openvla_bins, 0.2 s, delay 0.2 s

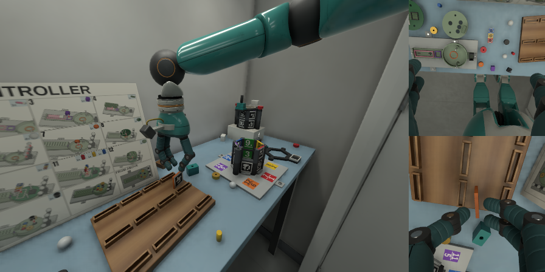R -76 78 371, 0 93 36, -88 -17 45, 16, tips 0 -17 146, 12 16 147, -12 16 146. L -312 -44 26, 0 93 36, 74 -24 63, 126, tips 0 75 145, 12 -74 147, -12 -74 147. Base. Head -42 21. Camera 290, 0 -93 -36

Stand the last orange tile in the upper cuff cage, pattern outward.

128 127 128 128 128 128 32 128 128 128 128 128 128 128 128 128 128 128 128 128 128 128 255 128 128 128 128 128 128 128 128 128 128 128 128 128 128
